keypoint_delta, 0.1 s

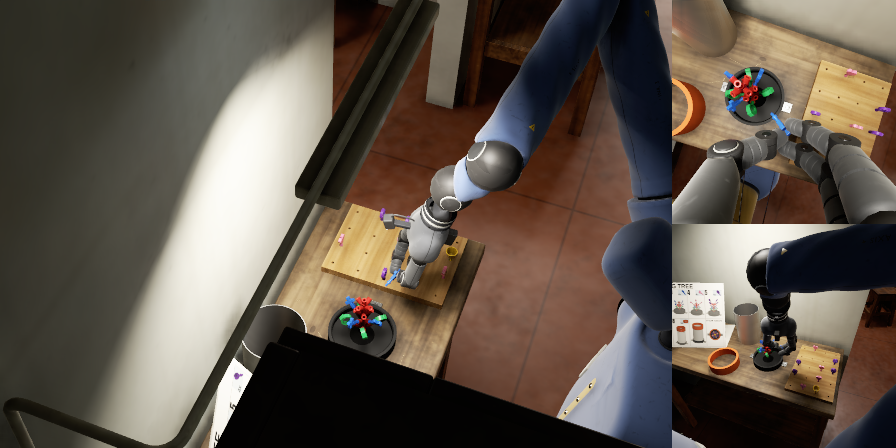R 150 1533 1133, -25 97 5, 12 -2 99, 0, tips 0 -6 174, 15 10 178, -15 3 175. Camera 1655, 1 78 63, 100 -2 0

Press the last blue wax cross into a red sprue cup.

R488511483504501520495495520t500521488i500475487m500486493
